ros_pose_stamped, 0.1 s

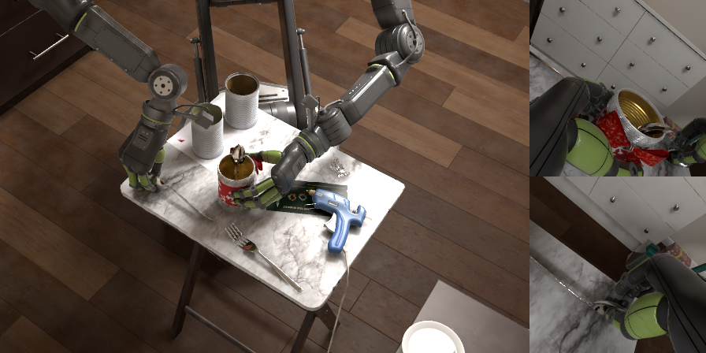R 490 -329 18, -4 2 -100, 73 -69 -5, 0, tips 16 41 123, 23 53 125, 6 53 124, -10 40 59, -21 41 54. L 541 -154 63, -17 -94 -30, -98 18 0, 76, tips 15 -1 125, 21 -91 126, 3 -92 125, -13 -91 122, -27 -89 109. Camera 1347 -297 1064, -62 15 -77, 18 98 5
right_pose: {position: {x: 0.4899, y: -0.3290, z: 0.0183}, orientation: {x: -0.918, y: -0.395, z: 0.014, w: 0.019}}
right_gripper: {position: 0.0000}
right_thumb: {thumb_x: 0.0155, thumb_y: 0.0408, thumb_z: 0.1235}
right_index: {index_x: 0.0234, index_y: 0.0535, index_z: 0.1251}
right_middle: {middle_x: 0.0058, middle_y: 0.0533, middle_z: 0.1244}
right_ring: {ring_x: -0.0097, ring_y: 0.0402, ring_z: 0.0590}
right_little: {little_x: -0.0215, little_y: 0.0408, little_z: 0.0535}
left_pose: {position: {x: 0.5410, y: -0.1537, z: 0.0634}, orientation: {x: 0.517, y: -0.619, z: 0.380, w: 0.452}}
left_gripper: {position: 0.0756}
left_thumb: {thumb_x: 0.0152, thumb_y: -0.0011, thumb_z: 0.1246}
left_index: {index_x: 0.0209, index_y: -0.0913, index_z: 0.1256}
left_middle: {middle_x: 0.0032, middle_y: -0.0922, middle_z: 0.1255}
left_ring: {ring_x: -0.0125, ring_y: -0.0907, ring_z: 0.1215}
left_little: {little_x: -0.0272, little_y: -0.0893, little_z: 0.1088}

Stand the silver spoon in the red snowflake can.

right_pose: {position: {x: 0.4898, y: -0.3292, z: 0.0196}, orientation: {x: -0.918, y: -0.395, z: 0.014, w: 0.019}}
right_gripper: {position: 0.0003}
right_thumb: {thumb_x: 0.0173, thumb_y: 0.0567, thumb_z: 0.1173}
right_index: {index_x: 0.0216, index_y: 0.0452, index_z: 0.1219}
right_middle: {middle_x: 0.0053, middle_y: 0.0455, middle_z: 0.1205}
right_ring: {ring_x: -0.0097, ring_y: 0.0411, ring_z: 0.0571}
right_little: {little_x: -0.0214, little_y: 0.0411, little_z: 0.0521}
left_pose: {position: {x: 0.5411, y: -0.1536, z: 0.0633}, orientation: {x: 0.518, y: -0.619, z: 0.380, w: 0.453}}
left_gripper: {position: 0.0605}
left_thumb: {thumb_x: 0.0158, thumb_y: -0.0111, thumb_z: 0.1253}
left_index: {index_x: 0.0211, index_y: -0.0858, index_z: 0.1263}
left_middle: {middle_x: 0.0030, middle_y: -0.0902, middle_z: 0.1255}
left_ring: {ring_x: -0.0125, ring_y: -0.0894, ring_z: 0.1216}
left_little: {little_x: -0.0272, little_y: -0.0899, little_z: 0.1089}
